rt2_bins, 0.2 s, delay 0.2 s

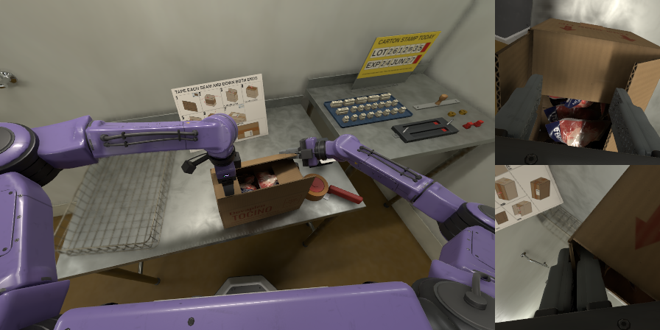R 569 -174 173, 31 83 -46, -67 -15 -73, 8. L 427 39 231, 1 0 -100, 98 19 1, 69. Base. Head -4 54. Camera 121 -4 733, 59 -4 -81, -7 -100 0

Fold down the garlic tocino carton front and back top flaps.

0 128 128 128 128 128 128 255 123 130 116 125 126 128 0 128 128 128 128 128
